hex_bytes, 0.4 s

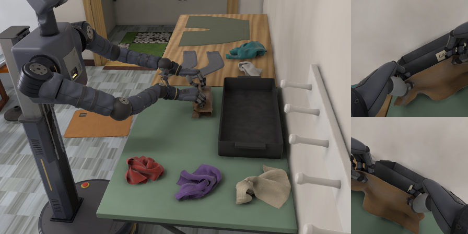R 63 966 1571, 50 84 21, 86 -50 -6, 0, tips 15 50 120, 20 60 126, 3 56 125, -12 52 122, -28 55 109. L 73 964 1717, 47 84 -27, -86 50 6, 0, tips 17 -44 123, 24 -58 126, 3 -58 125, -12 -52 119, -27 -53 109. Base. Camera 1019, -3 55 83, 100 6 0

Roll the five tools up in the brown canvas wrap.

82E6BE7A075E7F97D5FF78008008008008008008008008008008008008008008007F89447988A0809824FFF800800800800800800800800800800800800800800800800800800
